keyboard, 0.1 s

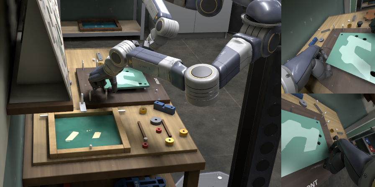R 26 688 1542, 4 100 8, -84 -1 54, 8, tips 17 31 106, 18 63 108, 6 45 63, -10 43 56, -22 42 51. L -88 684 1350, 14 96 24, 85 1 -53, 11, tips 16 -29 106, 17 -66 108, 6 -45 63, -10 -43 56, -22 -42 51. Base. Camera 727, 2 46 89, 100 -5 0

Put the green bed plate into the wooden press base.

R> x8 L> x11
